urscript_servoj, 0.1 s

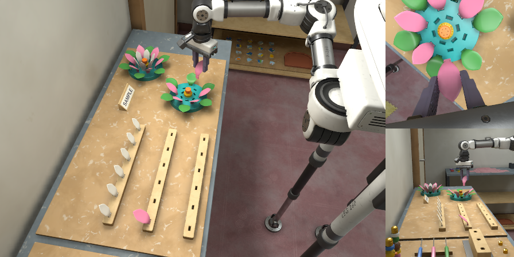R joints 91 108 -89 101 109 -89 129, 622 -314 937, -4 0 -100, 87 -49 -3, 33. Torso joints 572. Base. Camera 534 580 1652, 7 -63 -77, -99 -16 4
servoj([1.5860, 1.8927, -1.5581, 1.7616, 1.8962, -1.5608, 2.2572])
rq_move(178)
set_torso([0.572])
set_base([0.000, 0.000, 0.0000])

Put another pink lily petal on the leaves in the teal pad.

servoj([1.5799, 1.8594, -1.5944, 1.7705, 1.8495, -1.5318, 2.2799])
rq_move(187)
set_base([0.000, 0.000, 0.0001])
